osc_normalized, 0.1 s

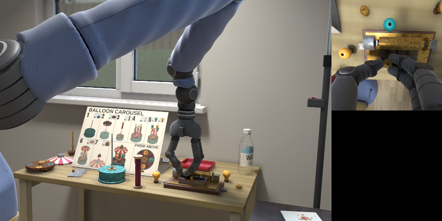R 759 -316 68, 0 0 -100, 7 -100 0, 9, tips 0 -18 176, 15 14 178, -15 13 177. Camera -418 -803 446, 89 43 -14, 43 -90 2

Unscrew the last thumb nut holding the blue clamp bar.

[-0.002, -0.001, 0.002, -0.003, -0.007, 0.294, 1.00, 0.000, 0.000, 0.000, 0.000, 0.000, 0.000, 0.000, 0.000, 0.000]
